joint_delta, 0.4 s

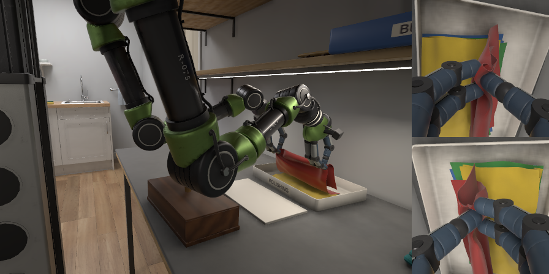R joints -18 14 101 -18 -59 -161, 651 -85 918, 31 -1 -95, -95 1 -31, 0, tips 0 -7 146, 12 3 146, -12 4 148. L joints -14 13 102 -14 -58 -165, 652 114 918, 30 0 -95, 95 0 30, 0, tips 0 9 145, 12 -8 147, -12 -3 146. Torso joints 617. Base. Camera 6 -589 1147, 44 88 -20, 90 -45 1

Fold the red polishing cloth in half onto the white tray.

R488459583467540510501t500526485i500482490m500478488 L487460580466544517500t500476487i500522489m500516491 B500500500
